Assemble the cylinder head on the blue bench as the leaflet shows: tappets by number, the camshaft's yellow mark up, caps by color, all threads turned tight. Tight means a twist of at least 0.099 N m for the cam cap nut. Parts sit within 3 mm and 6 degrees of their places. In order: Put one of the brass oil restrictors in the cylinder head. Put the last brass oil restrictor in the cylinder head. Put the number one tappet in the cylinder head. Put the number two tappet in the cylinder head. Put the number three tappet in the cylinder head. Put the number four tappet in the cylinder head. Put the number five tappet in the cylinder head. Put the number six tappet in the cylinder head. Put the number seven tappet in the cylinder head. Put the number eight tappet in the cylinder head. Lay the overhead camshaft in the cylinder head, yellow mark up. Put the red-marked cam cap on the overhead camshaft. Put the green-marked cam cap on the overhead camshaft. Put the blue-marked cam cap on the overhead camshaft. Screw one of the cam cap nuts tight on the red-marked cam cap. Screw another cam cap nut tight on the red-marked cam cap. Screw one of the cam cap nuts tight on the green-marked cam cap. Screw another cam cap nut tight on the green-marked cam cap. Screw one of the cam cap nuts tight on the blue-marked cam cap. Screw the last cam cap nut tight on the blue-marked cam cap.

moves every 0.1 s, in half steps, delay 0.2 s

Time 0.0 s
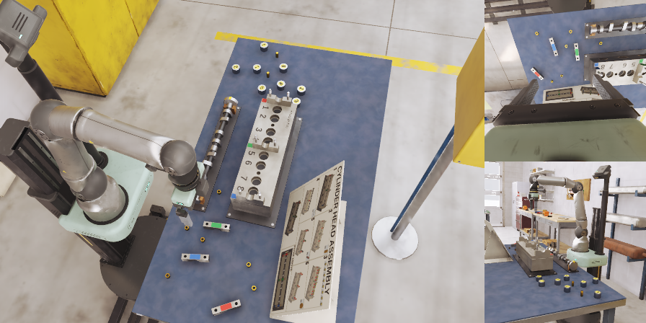C560 R453756368500600500525500597110e369706402

hold
B500505500
B500518500
B500533500
B500545500
B500550501
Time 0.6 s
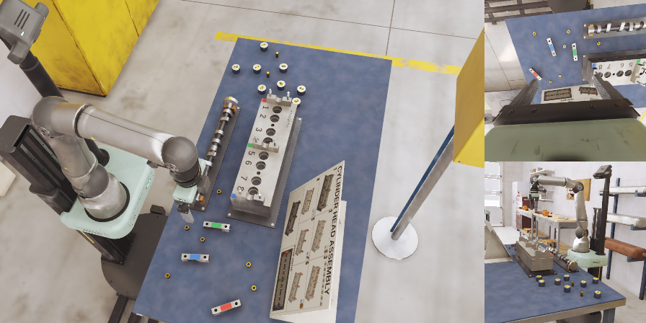C560 R454756375500600500525500597110e371706409

B500547501
B500537500
B500522500
B500507502
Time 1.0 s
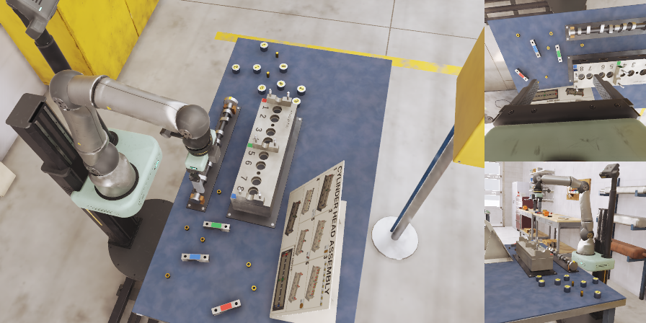C560 R460756395500600500525500597110e376706429

B500499508
B500498518
B500499529
B500500539
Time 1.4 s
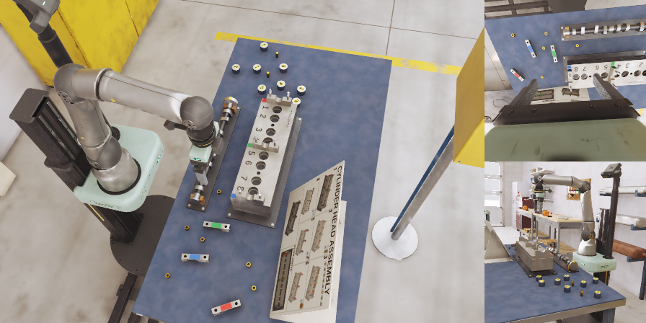C560 R461756399500600500522500597110e377706431

B500501548
B500501556
B500500563
B500500568
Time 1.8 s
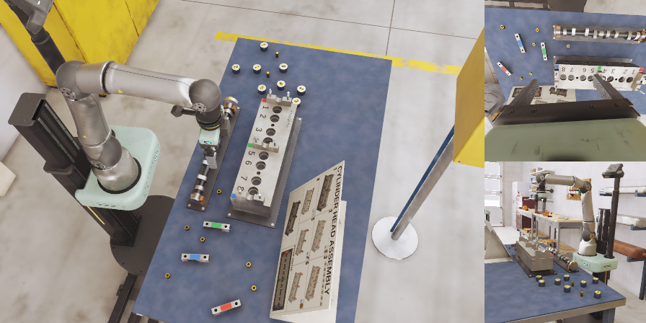C560 R466756416500600500508500600110e378706435

B500500572
B501500575
B500500577
B499500578
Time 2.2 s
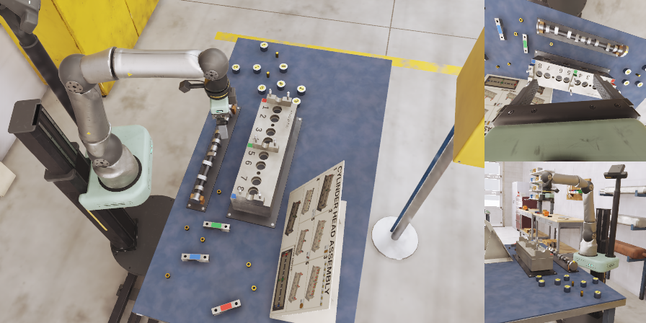C560 R468756441500600500486500599110e378706441

B500500576
B501500572
B501500567
B500500561
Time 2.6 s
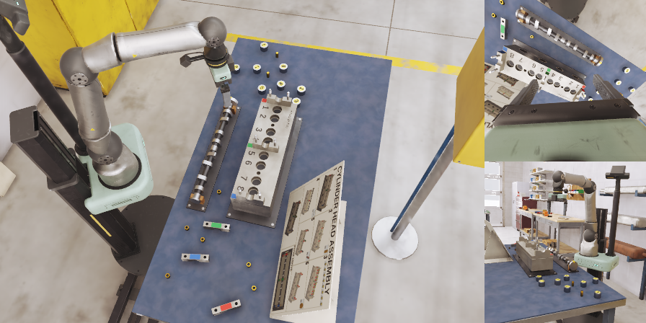C560 R465756468500600500463500593110e377706447

B499500555
B499500547
B500500537
B501500527
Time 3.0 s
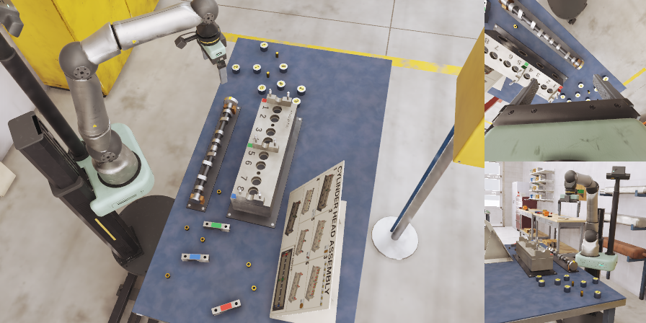C560 R458756487500600500448500585110e375706451

B501500517
hold
hold
hold
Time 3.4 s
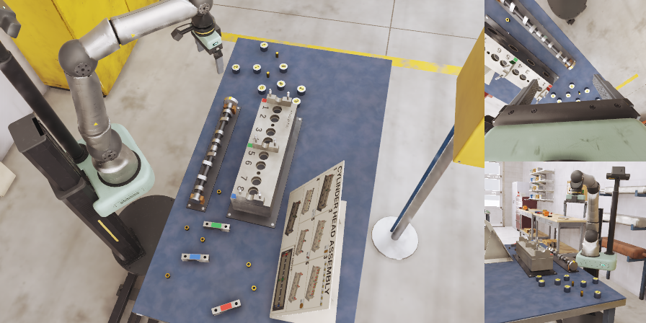C560 R455756493500600500443500582110e375706453

hold
hold
R515520519500498500460
R533540538500496500460
R546556556500494500460
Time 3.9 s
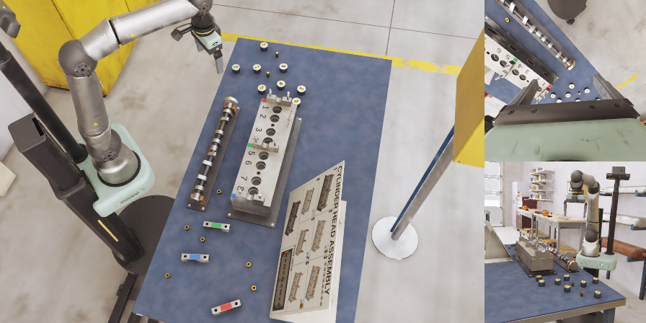C560 R455756493500600500443500582108e376706454

R552562563500494500460
R555568566500494500500
R557568565501494498500
R555566566501494498500
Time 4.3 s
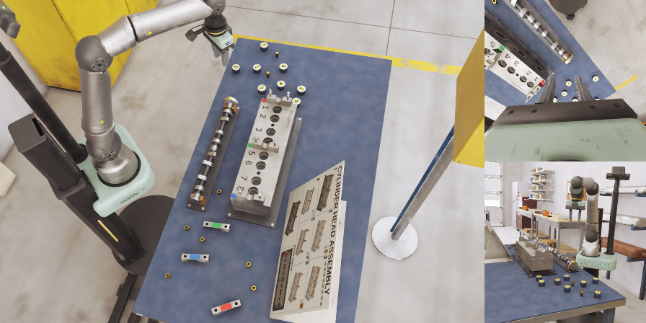C560 R464767504500600500440500580029e386709460

R555568566500494500500
R557568565501494498500
R557568565501494498500
R555566566501492498500
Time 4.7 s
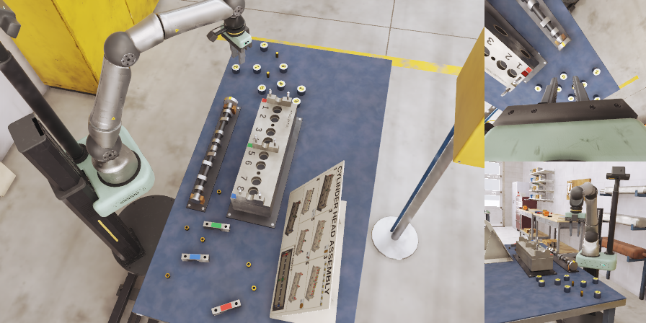C560 R478784521499600499436500577030e404721474

R555568566501492498500
R552572563501494498500
R552576558500494500500
R545580550500494500500
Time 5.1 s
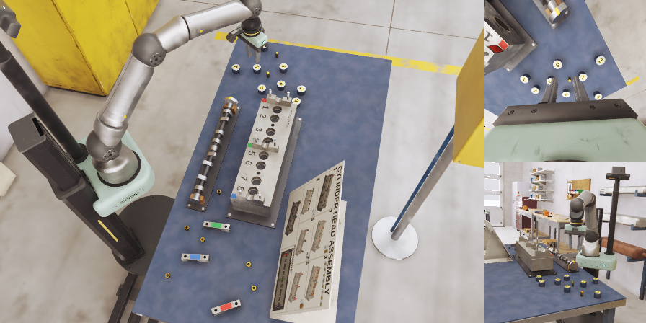C560 R490799535500600500432500573030e418736485

R534584541501496498500
R521574526
R513562515
R506542505
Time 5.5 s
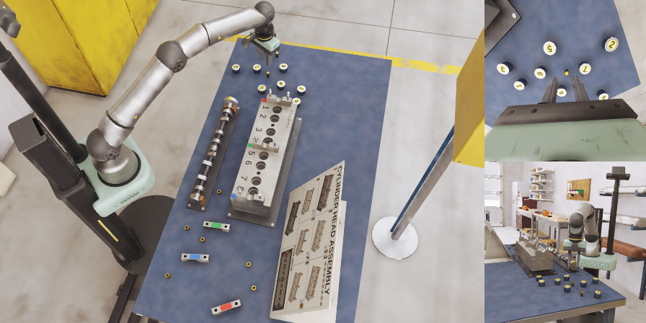C560 R499818546500600499429500571030e427752493

R502526501
R501512498
hold
R500500500
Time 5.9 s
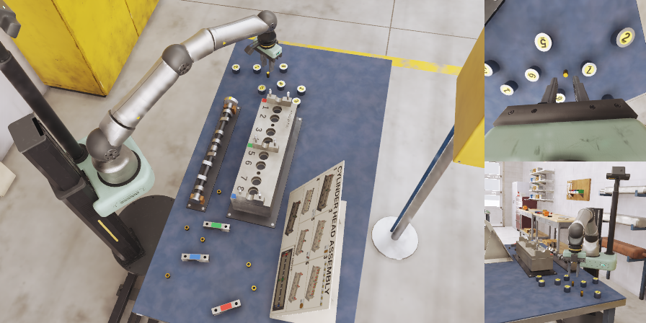C560 R500826547500600500429500571030e428754494

hold
hold
R499522502
R499542502
R499540502
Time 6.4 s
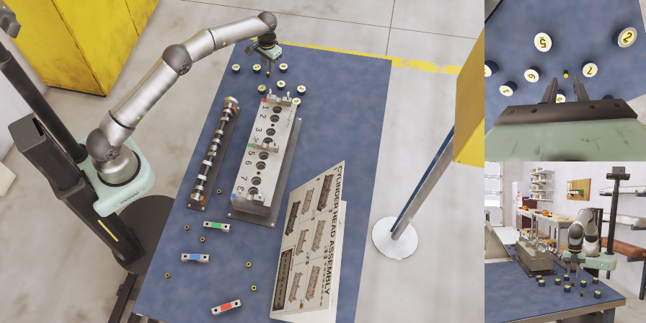C560 R500828547500600500429500571030e428755494

R498524499
R498512499
hold
hold
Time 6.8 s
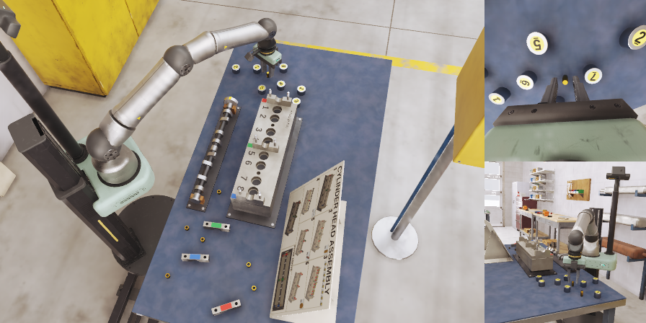C560 R500834547500600500429500571030e429756494

R500500500502500501470
hold
hold
hold
hold
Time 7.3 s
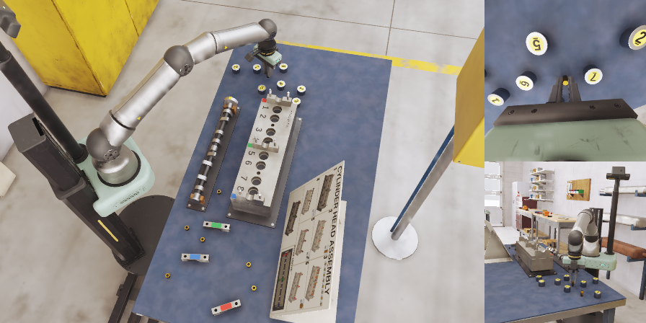C560 R500834547500600500429500571011e429756494

hold
R500496500
R500486500e501488503
R500470500e501472503
R500458500e500462500
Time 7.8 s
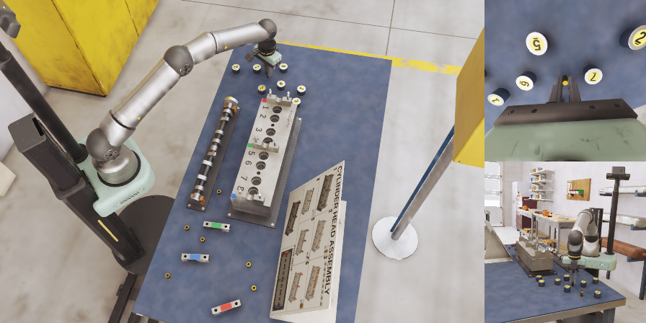C560 R500833547500600500429500571011e429755494

R500452500e500460500
R500456500e500462500
R500464500e502464501
R502466501e502464501
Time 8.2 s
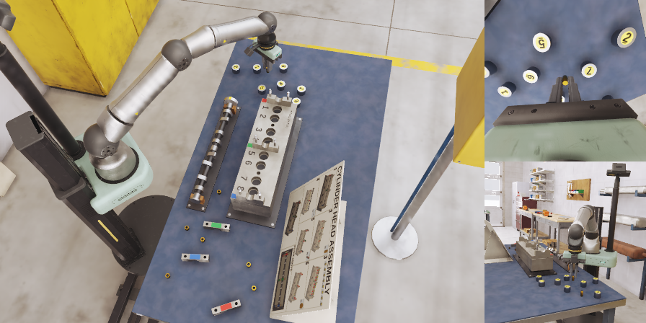C560 R500824547500600500429500571011e429746494

R501462498e502462501
R501462498e500462500
R500462500e500462500
R499462502e500462500
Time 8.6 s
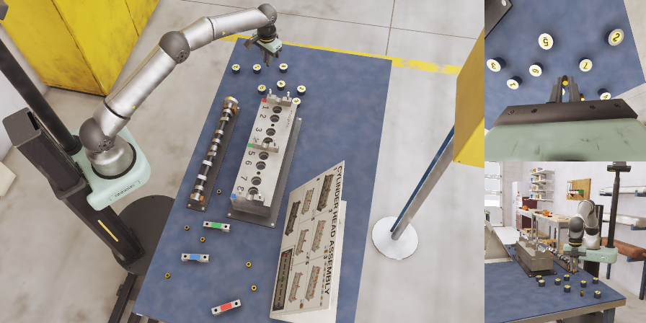C560 R500816547500600500429500571011e429738494

R500464500e500464500
R500470500e502466501
R500482500e502474501
Re502488501
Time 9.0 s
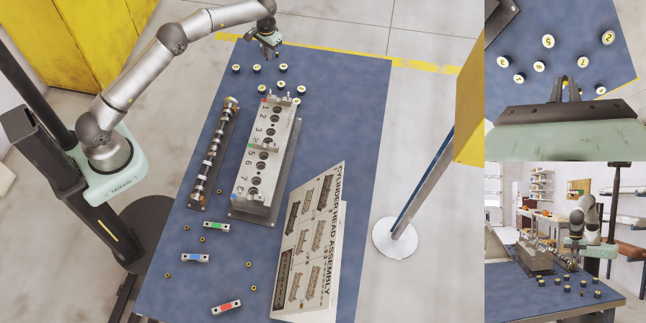C560 R500807547500600500429500571011e429729494

hold
R500500500
hold
hold
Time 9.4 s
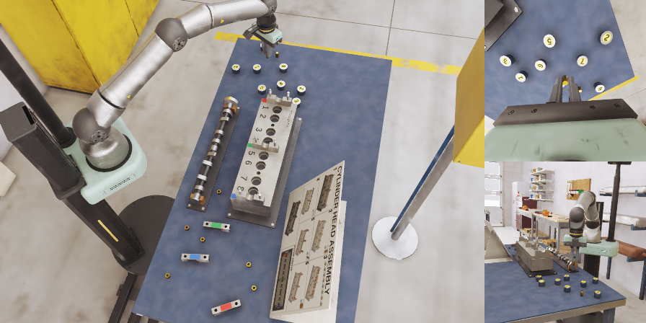C560 R500806547500600500429500571011e429728494

R500472491
R500444478
R496434449
R494442424
R494456406
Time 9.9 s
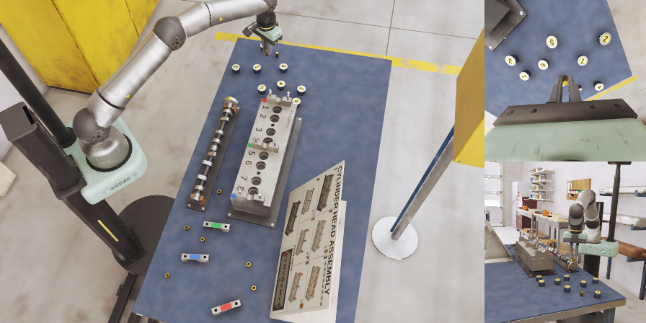C560 R500798543500600501429500570011e427721490

R492472396
R492484392
R494488393
R494488393
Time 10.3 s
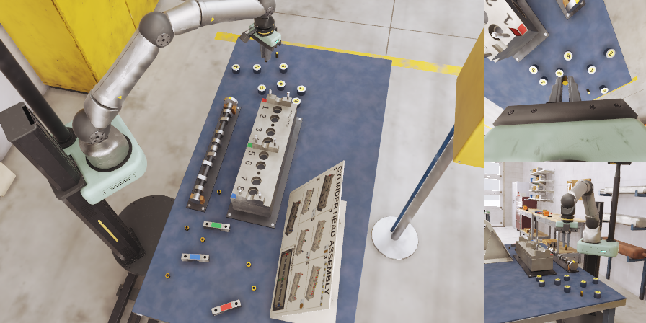C560 R498790522500600501429500571011e422706477

R494488393
R492488392
R493490395
R493490395498498499500
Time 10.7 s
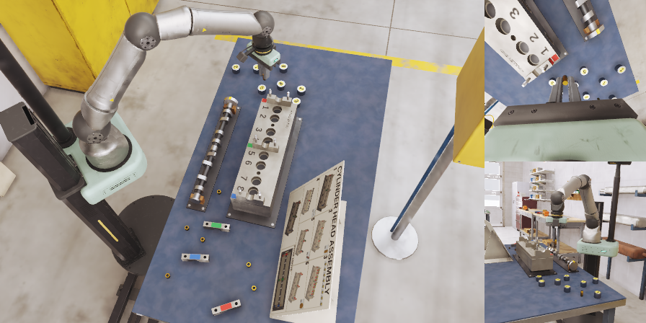C560 R497788498500600501429500571011e417698465

R494490393
R494488393
R494488393
R493490395
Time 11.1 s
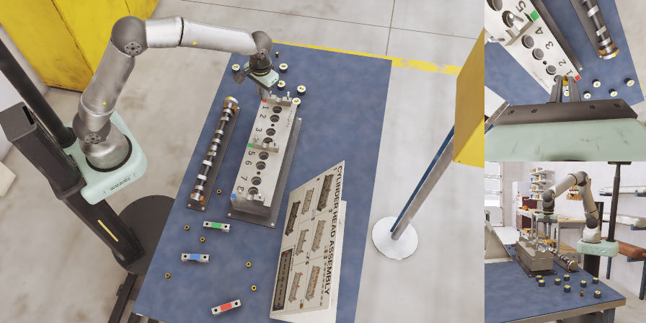C560 R495785474501600500428500570011e412693455

R491490394
R494492393
R494496393
R494506393
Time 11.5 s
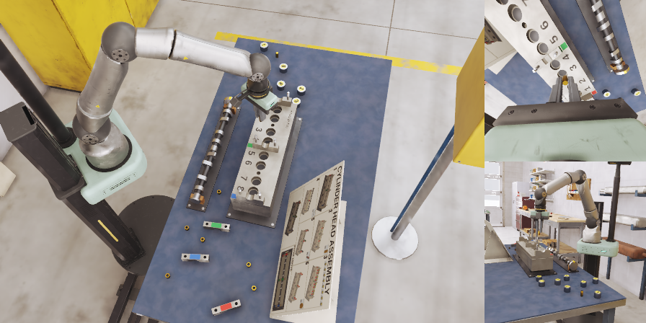C560 R494783450501600500428500570011e409691447

R494520397
R495544413
R495562431
R498564459
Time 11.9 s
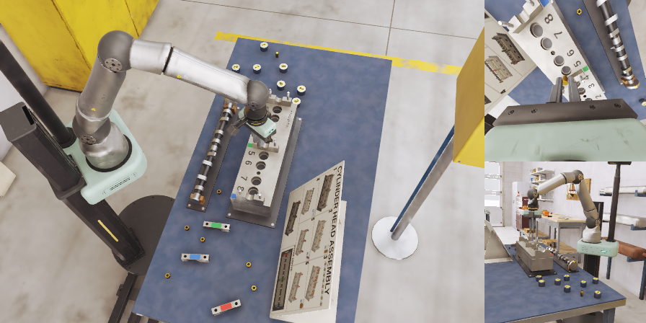C560 R493785429501600500428500570011e410691441

R499558479
R498542495
R500526500
R502512501
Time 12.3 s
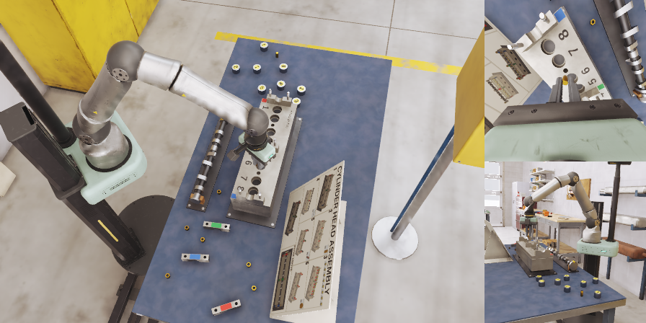C560 R492800419500600500429500570011e416695437

hold
hold
hold
hold
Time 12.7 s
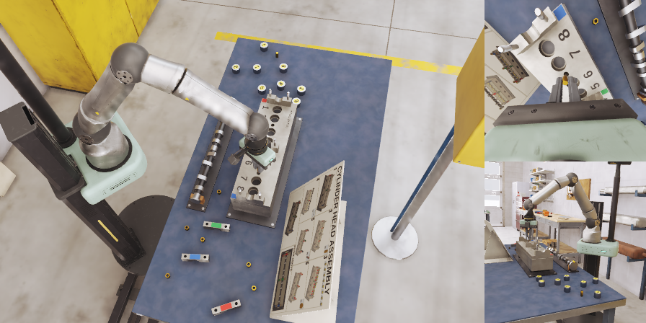C560 R492802419501600500429501570011e417696436

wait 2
R497508501
R496518500
R497518501
R500514500
R500516500
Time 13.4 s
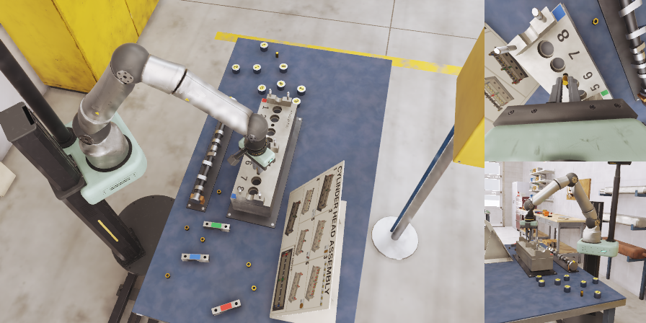C560 R491804419501600500429500570011e417696436

R498520499
R500518500
R500512500
R500506500
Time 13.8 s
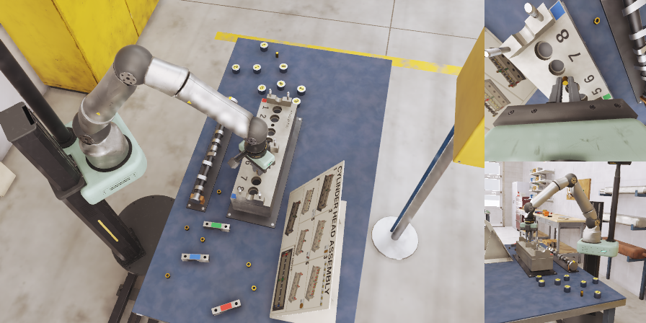C560 R491808419500600500429500570011e419698436

hold
hold
R500500500499500502512
hold
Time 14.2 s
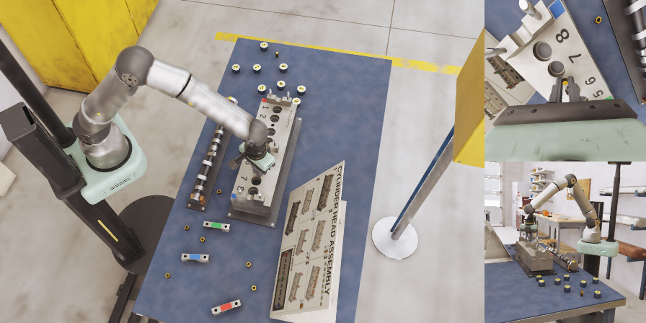C560 R491809419501600500429500570011e419698436

hold
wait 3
R501470503503500499500
R500438509
R503420530502500496500
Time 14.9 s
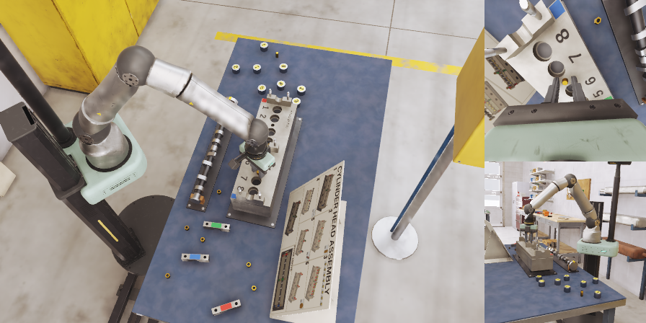C560 R491809419500600500429500570023e418697436

R506420556504500495500
R510436580504500495500
R511458596504500495507
R512480608506500496500
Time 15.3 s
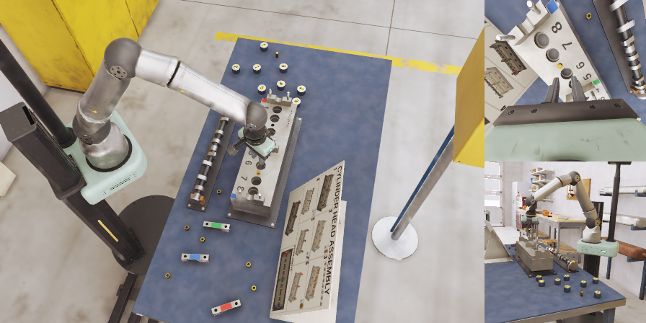C560 R492792428503600502429500570023e411691440

R512492608506500496500
R512500608504500497500
R511504612504500497500
R512504610504500495500
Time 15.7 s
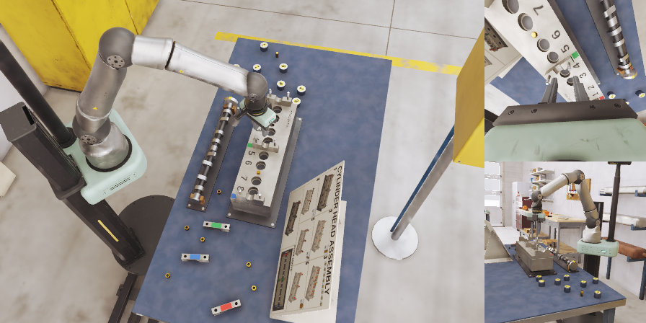C560 R495787452506600506429500570030e410691448

R512504608504500495500
R512504610504500495500
R512504610
R512504610504500497500
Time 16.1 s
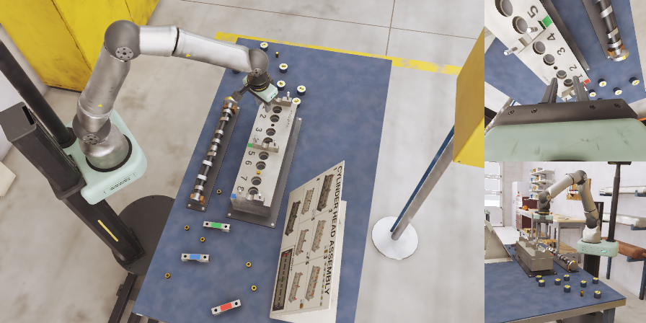C560 R498788476509599509429500570030e412693456

R513506611504500495500
R512504610504500495500
R512504610504500495500
R512504608504500495500
